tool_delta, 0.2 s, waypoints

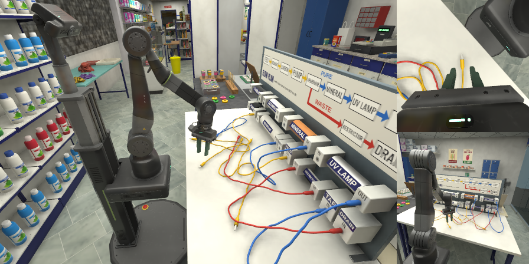R -5 554 753, -10 99 -14, -81 0 59, 33. Base. Camera 635, -2 51 86, 100 5 0

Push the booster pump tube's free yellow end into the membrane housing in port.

R502500506501501500500 B500500500
